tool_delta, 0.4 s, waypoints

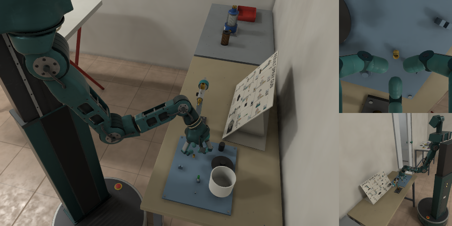R 123 881 670, 1 100 0, -92 1 38, 22, tips 0 -19 136, 17 10 137, -16 9 136. Base. Camera 1735, 1 70 71, 100 -2 0

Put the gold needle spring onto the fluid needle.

R499501544499500500501t500500500i500500500m500500500 B500500500
